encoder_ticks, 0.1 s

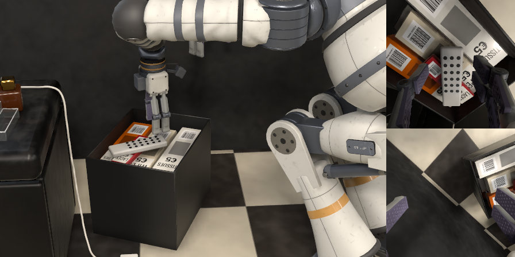R joints 153 17 66 90 106 71 -114, 529 -57 421, 0 0 -100, 0 100 0, 120. L joints 138 37 62 96 88 62 -56, 518 186 296, 0 0 -100, -91 42 0, 68. Torso joints 47. Camera -546 1223 1075, 59 -65 -48, -75 -66 -1
3788,2244,2795,3068,3255,2859,756,120,3615,2469,2752,3136,3044,2757,1416,68,47

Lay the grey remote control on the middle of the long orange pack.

3789,2244,2795,3068,3255,2859,756,120,3578,2455,2739,3106,3021,2723,1413,68,47
